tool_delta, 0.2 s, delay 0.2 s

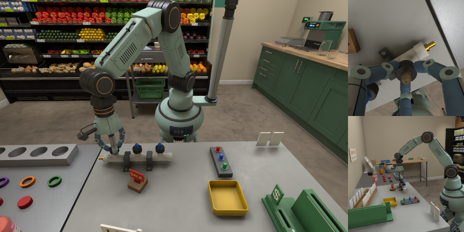R -220 417 455, 0 100 0, -49 0 87, 26, tips 0 -20 146, 17 11 145, -20 10 146. Base. Camera 499, 0 52 85, 100 -1 0

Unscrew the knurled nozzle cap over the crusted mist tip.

R499501497500500400486t500532480i465478471m540479468 B500500500
